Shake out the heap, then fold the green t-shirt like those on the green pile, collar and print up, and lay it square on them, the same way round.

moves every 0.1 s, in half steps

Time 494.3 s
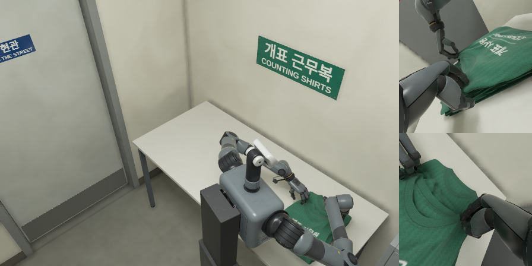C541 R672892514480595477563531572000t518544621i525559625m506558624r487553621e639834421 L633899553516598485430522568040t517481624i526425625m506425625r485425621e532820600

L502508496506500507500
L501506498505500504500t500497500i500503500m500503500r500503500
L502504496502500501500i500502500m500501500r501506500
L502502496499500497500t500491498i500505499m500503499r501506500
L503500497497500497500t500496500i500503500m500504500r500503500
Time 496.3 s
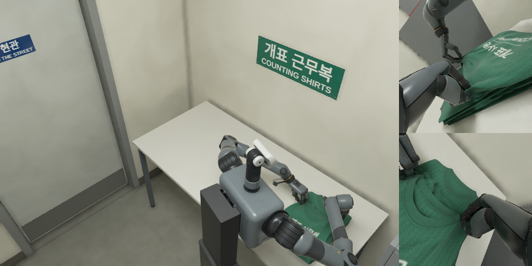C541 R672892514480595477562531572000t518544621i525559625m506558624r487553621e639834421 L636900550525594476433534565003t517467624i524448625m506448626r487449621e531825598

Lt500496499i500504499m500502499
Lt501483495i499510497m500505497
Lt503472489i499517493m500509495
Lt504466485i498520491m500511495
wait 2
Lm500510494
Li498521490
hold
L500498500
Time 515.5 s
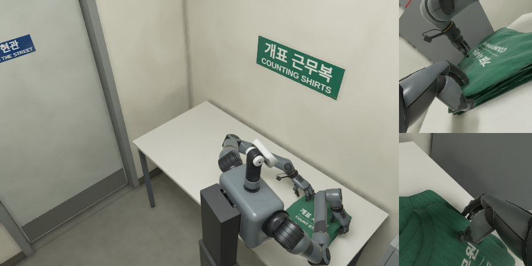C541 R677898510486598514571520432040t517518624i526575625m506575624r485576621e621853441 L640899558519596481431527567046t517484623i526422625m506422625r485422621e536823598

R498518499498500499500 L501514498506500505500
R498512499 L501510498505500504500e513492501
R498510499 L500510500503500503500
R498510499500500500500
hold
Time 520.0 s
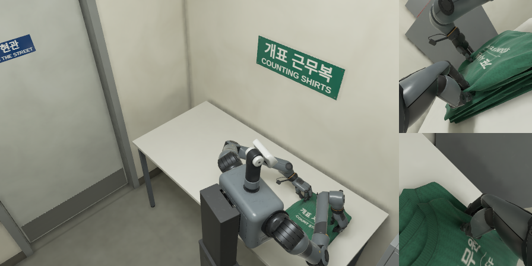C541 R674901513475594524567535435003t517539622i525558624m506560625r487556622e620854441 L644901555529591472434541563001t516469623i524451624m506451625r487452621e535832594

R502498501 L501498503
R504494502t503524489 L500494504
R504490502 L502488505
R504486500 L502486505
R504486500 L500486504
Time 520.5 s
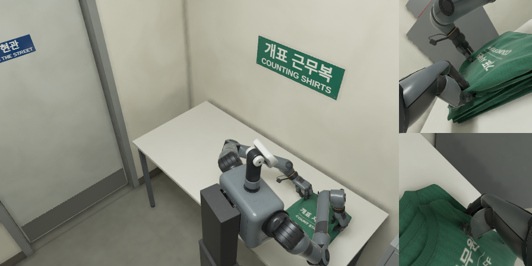C541 R675898513475594523567535435003t517540622i525558624m506560625r487556622e621854441 L644899556529592472434540563001t516469623i524451624m506451625r487452621e535830595

R504488500r500497499 L498490504
R502492501 L501492503
hold
hold
Rm500491496
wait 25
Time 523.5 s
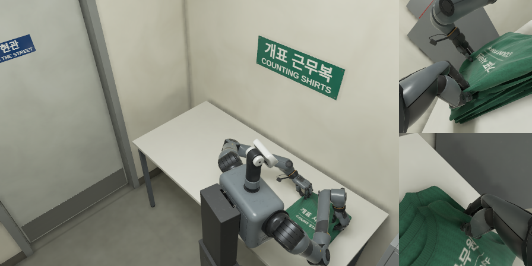C541 R675897513475594523567535435003t517540622i525558624m506559625r487555622e621853442 L644897556529592472434540563001t516469623i524451624m506451625r487452621e534829595

L497500501502500501500t504472490i499515493m500509495r500499500
L495500502t502481495i500506497m500502497r500495500
L494498504502500501500t501496499i501491500m500490499r499491500
L493498506503500503500t501495500i501493500m500494499
L494498504503500503500t501502500i501486500m500490499r499492500
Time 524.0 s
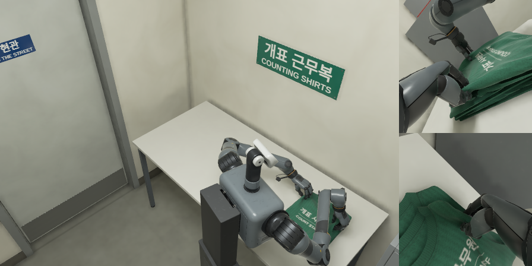C541 R675897513475594523567535435003t517540622i525558624m506559625r487555622e621853442 L642897557527593474433538564006t517465623i524443625m506443624r487444621e534828596

L495496502503500503500t500501500i501493499m500494500
L494496499503500503500t500507500i501491499m500490500r499491500e502480510
L495496498505500504500t500503500i500499500m500497500r500495500e505480509
L495498496505500504500t500508500i500495500m500495500r499492500e504484506
L495498496503500503500t500504500i500498500m500498500r500496500
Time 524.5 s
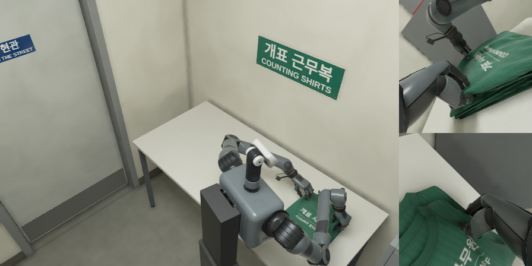C541 R675897513475594523567535435003t517540622i525558624m506559625r487555622e621853442 L641896557524594477432533565023t517472623i525433624m506433624r486434621e534824598

L495498496503500503500t500509500i501493500m500493500r499492500
L495496496505500504500t500503500i500498500m500498500r500497500
L494496495505500504500t500507500i501493500m500493500r499493500
L494498493503500503500t500502500i500498500m500498500r500498500
L495502491503500503500t500507500i501493500m500493500r499493500
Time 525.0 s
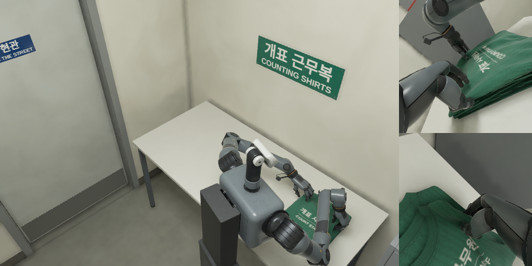C541 R675897513475594523567535435003t517540622i525558624m506559625r487555622e621853442 L639896556521596480431529566037t517480623i526427624m506426624r485426621e535821599

L493504486503500503500t500503500i500498500m500498500r500498500
L494506484503500503500t500507500i501493500m500493500r499493500
L494508484503500503500t500502500i500498500m500498500r500498500
L497508488503500503500t500505500i500495500m500495500r500495500
L499510493504500502500
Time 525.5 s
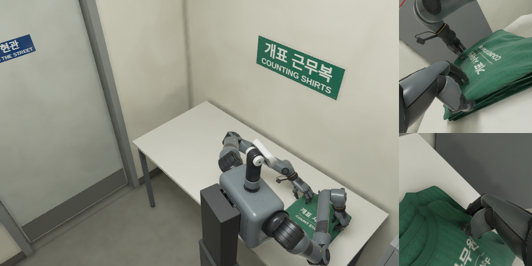C541 R675897513475594523567535435003t517540622i525558624m506559625r487555622e621853442 L638898552518597483430525567050t517486623i527420624m506420624r484419621e536820599

L499512497
L498514499
L500514500
L500512500
L500510500
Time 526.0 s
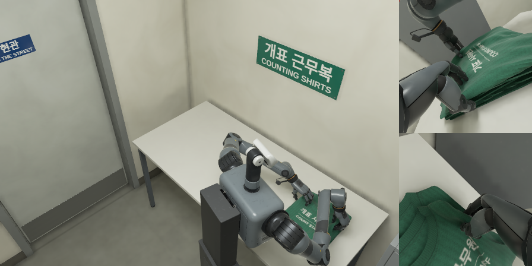C541 R675897513475594523567535435003t517540622i525558624m506559625r487555622e621853442 L638901552518597484430524567054t517488623i527418624m506418624r484418621e537821599

L500508500
hold
hold
hold
L503502499498500499500t500497500i500501500r500505500
L503502499496500498500t501492500i500504500m500501500r501506500
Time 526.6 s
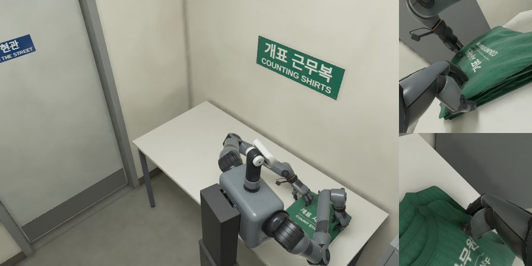C541 R675897513475594523567535435003t517540622i525558624m506559625r487555622e621853442 L638902552518597483430525567053t517488623i527418624m506418624r484419621e537822598

L503502497495500498500t500496500i500505500m500505500r500504500
L503502497495500496500t500496500i500505500r500504500
L503502497497500497500i500504500m500504500
L503500497497500497500t500497500i500504500m500504500r500504500
L503500497497500497500t500496500i500504500m500504500
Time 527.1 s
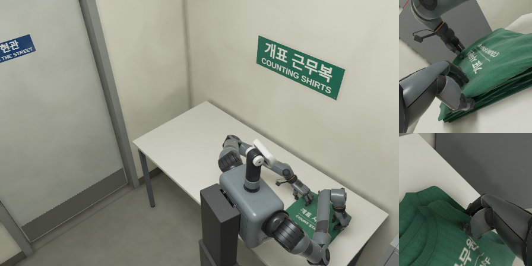C541 R675897513475594523567535435003t517540622i525558624m506559625r487555622e621853442 L639902551521596480431529566043t517483624i526424624m506423624r485425621e536825597

L506502496497500497500i500504500m500504500r500505500
L506502496497500497500t500495500i500504500m500504500
L504500495t500495500i500504500m500504500r500505500
L505500494498500499500i500504500m500504500
L505500494t500494499i500504500m500505500r500505500
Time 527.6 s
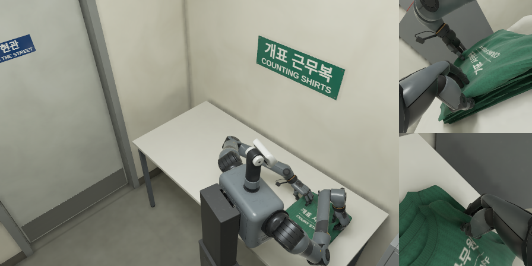C541 R675897513475594523567535435003t517540622i525558624m506559625r487555622e621853442 L640902550524594477432533565037t516482624i526429624m506429624r486432621e536826597

L505500494498500499500t501493499i500504500m500505500
L505500494t501490500i500504500m500505500r500505500
L505500494497500497500t501493500i500505500m500505500
L505500494494500493500t501499500i500505500m500505500r500505500
L504502495489500491500i500505500m500505500r500505500
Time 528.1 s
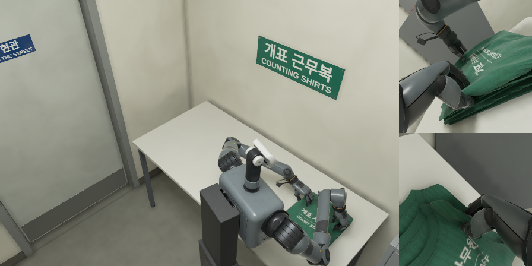C541 R675897513475594523567535435003t517540622i525558624m506559625r487555622e621853442 L641901549526593475433536564028t516479624i525434625m506435625r486438621e536828596

L502502496486502487500i499506500m500505500r500505500
L500504496488500488500i499506500m500505500r500505500
L502506496492500490500i499506500m500506500r500505500
Li499506500m500506500r500505500
L502506495496500498500i499507500m500506500r500505500
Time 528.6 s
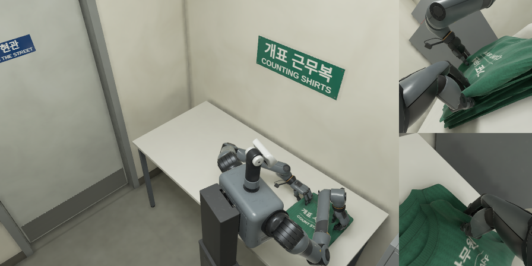C541 R675897513475594523567534435003t517540622i525558624m506559625r487555622e621853442 L642900549534588468436547562023t516481624i525441625m506442625r487445621e531834592

Li499507499m500506499r500505500
Li499508498m500506499r500505500
Li499507498m500506499
Lt501489499i500504499m500502499
Lt502477496i499509497m500505498
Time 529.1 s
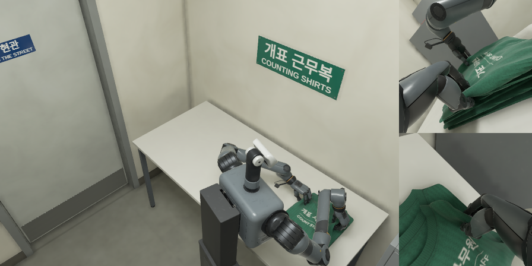C541 R675897513475594523567535435003t517540622i525558624m506559625r487555622e621853442 L642900549534588467437547561015t516482624i524450624m506449625r487452621e532835592

Lt503466491i499515494m500508496
L501506498t504466488i499517492m500510495
Lt504470489i499518491m500510495
Lm500511495
R500500500 Lt504470489
